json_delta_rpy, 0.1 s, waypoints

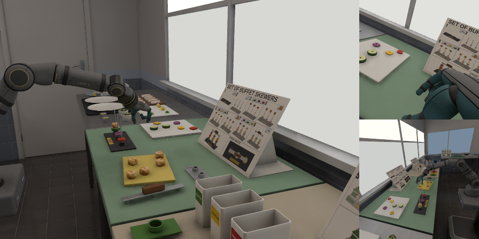R 645 102 135, 0 42 -91, 100 -1 0, 26, tips 12 12 104, 13 66 106, 6 37 62. Base. Camera 367 -1153 473, 32 91 -25, 94 -34 -1

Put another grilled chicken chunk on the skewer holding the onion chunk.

{"arm": {"position": {"x": 31.3, "y": -112.8, "z": -48.1}, "rotation": {"roll": 0.2, "pitch": 0.0, "yaw": 0.6}, "thumb": {"thumb_x": 0.1, "thumb_y": -0.5, "thumb_z": 0.0}, "index": {"index_x": 0.0, "index_y": 0.1, "index_z": 0.0}, "middle": {"middle_x": 0.0, "middle_y": 0.0, "middle_z": -0.7}}}
